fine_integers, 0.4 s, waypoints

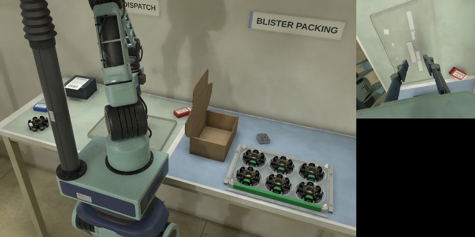R 419 184 112, -1 -1 -100, 100 5 -1, 52. Base. Camera -660 -422 897, 77 29 -56, 36 -93 1
41915,18433,11210,21621,22767,-217,5178,0,0,0

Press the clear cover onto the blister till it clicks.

41972,18829,10273,21597,22798,-103,5178,0,21,1
